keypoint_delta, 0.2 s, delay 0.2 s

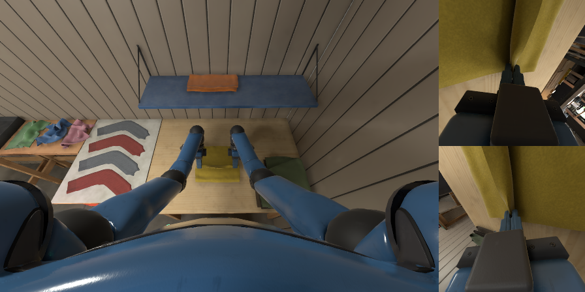R 96 825 373, 0 87 -50, 0 50 87, 4. L -122 826 373, 0 87 -50, 0 -50 -87, 7. Base. Head 0 58. Camera 857, 0 85 53, 100 0 0

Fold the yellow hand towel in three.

R501500499500486476500513521 L501499499499487479499512522 B500500500
